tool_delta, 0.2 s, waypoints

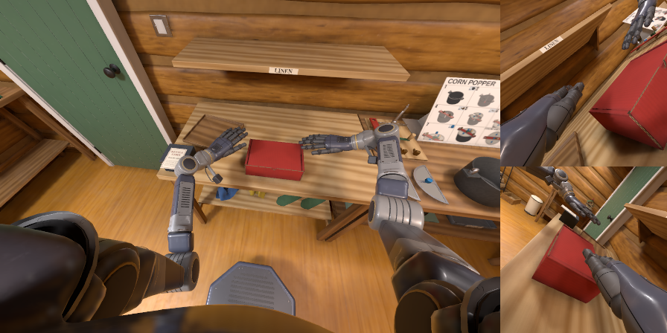R 301 558 466, -30 95 10, -90 -32 30, 28, tips 56 104 75, 26 140 101, 4 153 102, -18 145 97, -40 123 85. L -72 552 490, 32 81 50, -57 58 -58, 29, tips 55 -104 74, 27 -143 97, 4 -153 102, -18 -145 97, -40 -123 85. Base. Head 8 53. Camera 636, 0 80 60, 100 0 0

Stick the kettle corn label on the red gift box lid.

R500500500500500500501t500500500i500504495m500499500r500500500l500500500 L500500500500500500502t510509506i499505506m501502502r500504504l500500500 E499500
